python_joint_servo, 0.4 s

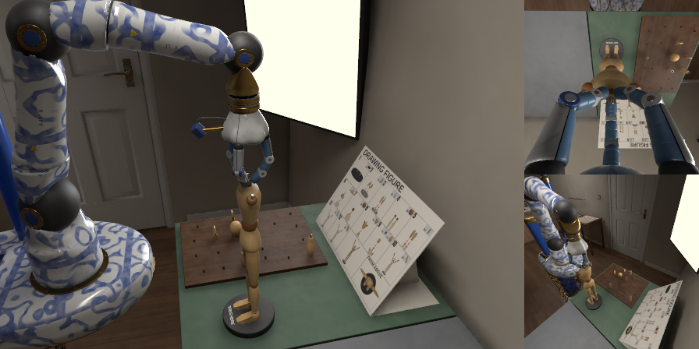R joints 26 7 22 99 -3 74 -63, 453 -39 404, 0 0 -100, 50 87 0, 10, tips 0 -13 145, 11 6 145, -12 6 145. Torso joints 588. Base. Camera 334 -773 828, 18 85 -49, 98 -21 -2
arm.servo_j([0.448, 0.122, 0.384, 1.732, -0.047, 1.298, -1.107])
arm.gripper.move(0.010)
arm.move_thumb(0.000, -0.013, 0.145)
arm.move_index(0.011, 0.006, 0.145)
arm.move_middle(-0.012, 0.006, 0.145)
torso.move(0.588)
base.move(0.000, 0.000, 0.000)

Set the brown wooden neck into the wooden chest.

arm.gripper.move(0.015)
arm.move_thumb(0.000, -0.016, 0.146)
arm.move_index(0.014, 0.008, 0.144)
arm.move_middle(-0.014, 0.008, 0.145)
